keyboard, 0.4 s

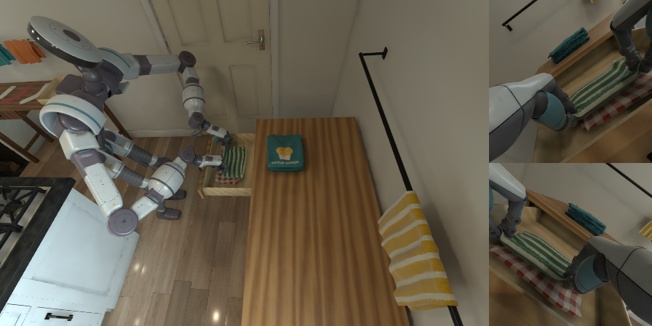R -273 1164 806, 24 97 2, 97 -24 4, 0, tips 23 44 155, 31 63 155, 6 65 155. L -256 1171 1008, 25 97 -5, -95 26 19, 0, tips 21 -45 154, 31 -66 156, 6 -65 155. Base. Camera 1886, -10 81 58, 99 12 0

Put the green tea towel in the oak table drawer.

R> a8 s2 j11 thumb -2 -16 5 index 0 19 5 middle 0 8 2 L> a8 w2 i3 j10 z3 thumb -1 15 5 index 1 -20 4 middle 0 -9 2
